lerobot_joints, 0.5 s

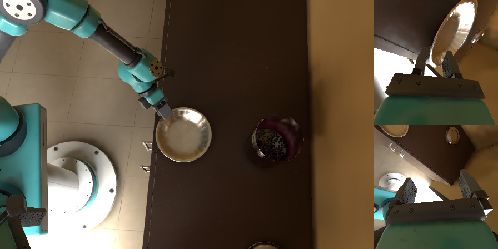R joints -20 -15 102 146 -63 -21, 391 -236 1370, 63 -3 -77, 50 -74 44, 94. L joints -3 38 106 59 19 -21, 618 120 905, 41 -58 -71, 40 -58 71, 36. Camera 653 -223 2017, 3 25 -97, 99 -12 0
{"right_j1.pos": -20.1, "right_j2.pos": -14.8, "right_j3.pos": 101.9, "right_j4.pos": 146.1, "right_j5.pos": -63.0, "right_j6.pos": -21.0, "right_grip.pos": 100, "left_j1.pos": -3.0, "left_j2.pos": 37.7, "left_j3.pos": 106.2, "left_j4.pos": 59.4, "left_j5.pos": 19.2, "left_j6.pos": -21.0, "left_grip.pos": 38}

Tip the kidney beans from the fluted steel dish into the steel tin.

{"right_j1.pos": -20.1, "right_j2.pos": -14.8, "right_j3.pos": 101.9, "right_j4.pos": 146.1, "right_j5.pos": -63.0, "right_j6.pos": -20.9, "right_grip.pos": 100, "left_j1.pos": -3.6, "left_j2.pos": 25.1, "left_j3.pos": 111.1, "left_j4.pos": 42.8, "left_j5.pos": 23.8, "left_j6.pos": -2.8, "left_grip.pos": 100}
